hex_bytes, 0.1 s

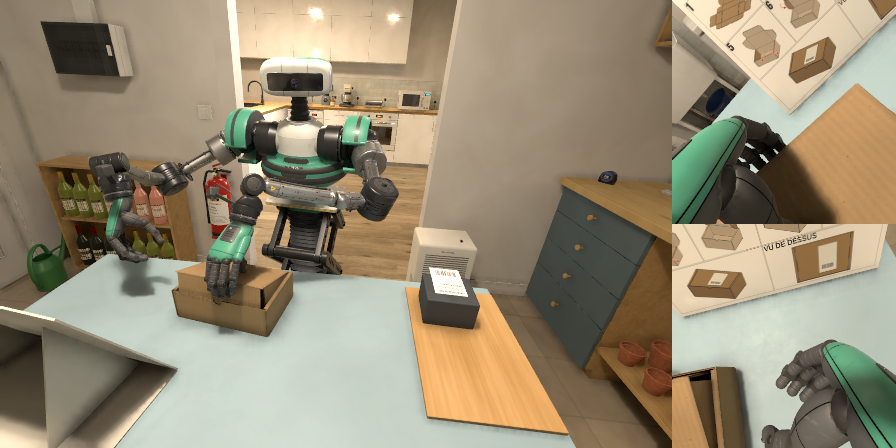R -444 400 667, 72 69 4, -54 60 -60, 39, tips 15 20 124, 21 74 125, 4 74 125, -13 75 122, -27 77 109. L -227 428 584, 2 100 6, 37 -6 93, 74, tips 14 1 124, 21 -89 126, 4 -88 125, -12 -84 122, -28 -86 109. Base. Camera 1341, 2 43 90, 100 -4 0

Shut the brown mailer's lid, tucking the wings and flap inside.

8008008008008008009788008008008008008008008008008008008008008008007FE7E88088678048002F080382E8078007CE8008007CA8018007B580080B7CC7F3800800800
